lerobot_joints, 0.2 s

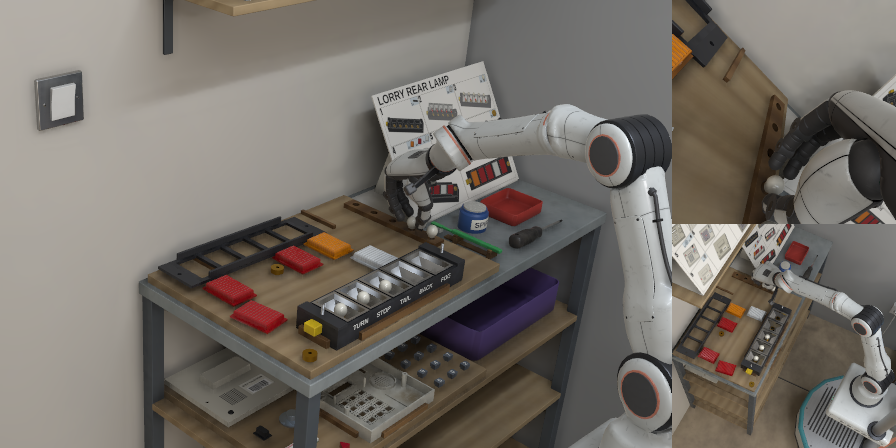R joints 12 22 93 -32 25 1, 761 -192 61, 8 -32 -95, 99 -9 11, 28, tips 21 42 177, 34 91 178, 9 91 178, -14 57 94, -30 55 84. Torso joints 384. Camera -462 1258 969, 63 -63 -45, -68 -73 7
{"j1.pos": 12.4, "j2.pos": 22.1, "j3.pos": 92.6, "j4.pos": -31.7, "j5.pos": 24.8, "j6.pos": 1.2, "grip.pos": 20, "thumb_x.pos": 20.8, "thumb_y.pos": 41.9, "thumb_z.pos": 176.8, "index_x.pos": 33.9, "index_y.pos": 90.6, "index_z.pos": 178.0, "middle_x.pos": 9.3, "middle_y.pos": 90.9, "middle_z.pos": 178.3, "ring_x.pos": -14.3, "ring_y.pos": 56.8, "ring_z.pos": 93.8, "little_x.pos": -30.2, "little_y.pos": 55.2, "little_z.pos": 84.2, "t1.pos": 383.6}

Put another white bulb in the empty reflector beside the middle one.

{"j1.pos": 12.4, "j2.pos": 22.3, "j3.pos": 93.2, "j4.pos": -32.4, "j5.pos": 24.0, "j6.pos": 2.5, "grip.pos": 20, "thumb_x.pos": 21.0, "thumb_y.pos": 41.8, "thumb_z.pos": 176.8, "index_x.pos": 33.9, "index_y.pos": 90.1, "index_z.pos": 178.0, "middle_x.pos": 9.3, "middle_y.pos": 90.9, "middle_z.pos": 178.2, "ring_x.pos": -14.4, "ring_y.pos": 56.8, "ring_z.pos": 93.6, "little_x.pos": -29.7, "little_y.pos": 55.2, "little_z.pos": 84.3, "t1.pos": 383.6}
